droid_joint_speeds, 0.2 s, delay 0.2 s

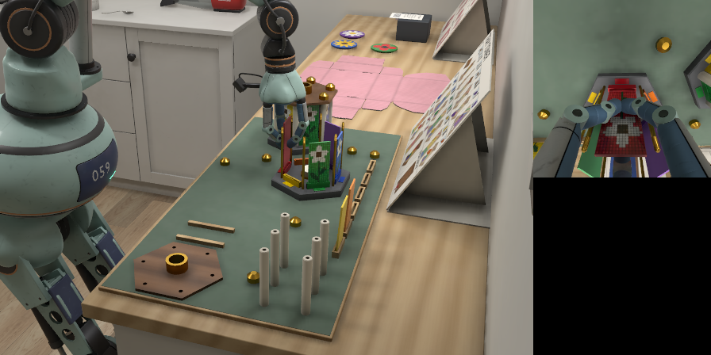R joints -17 27 115 -9 27 -34, 429 124 94, 8 -1 -100, 53 85 3, 1, tips 0 -8 146, 6 3 146, -9 5 147. Torso joints 286. Base. Camera 767 -1017 634, -28 84 -46, 95 32 0

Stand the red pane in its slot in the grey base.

[0.00, 0.06, 0.00, -0.02, -0.06, 0.02, 1.00, 0.000, 0.000, 0.000, 0.000, 0.000, 0.000, 0.000, 0.000, 0.000, 0.000, 0.000, 0.000, 0.00]
